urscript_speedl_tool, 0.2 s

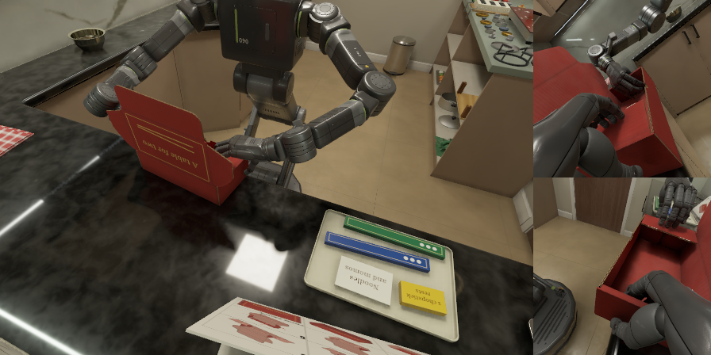R -298 598 740, 18 92 35, 89 0 -45, 7, tips 17 37 123, 21 57 125, 4 62 123, -12 59 120, -28 89 109. L -68 545 601, -40 91 15, 85 42 -30, 72, tips 15 -3 124, 21 -90 125, 4 -91 125, -12 -91 122, -28 -92 108. Base. Camera 621, 3 71 71, 100 -4 0

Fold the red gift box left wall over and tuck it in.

speedl(in_tool([0.000, 0.000, 0.000, 0.00, 0.00, 0.00]), a=5) # right
rq_move(255) # right
set_thumb([0.000, 0.000, 0.000]) # right
set_index([0.000, 0.000, 0.000]) # right
set_middle([0.000, 0.000, 0.000]) # right
set_ring([0.000, 0.000, 0.000]) # right
set_little([0.000, 0.000, 0.000]) # right
speedl(in_tool([0.016, -0.002, 0.011, -0.04, 0.06, -0.02]), a=5) # left
rq_move(94) # left
set_thumb([0.000, -0.015, 0.000]) # left
set_index([0.000, 0.023, 0.000]) # left
set_middle([0.001, 0.011, 0.000]) # left
set_ring([0.000, 0.013, 0.000]) # left
set_little([0.000, 0.020, 0.003]) # left
set_base([0.000, 0.000, 0.00])
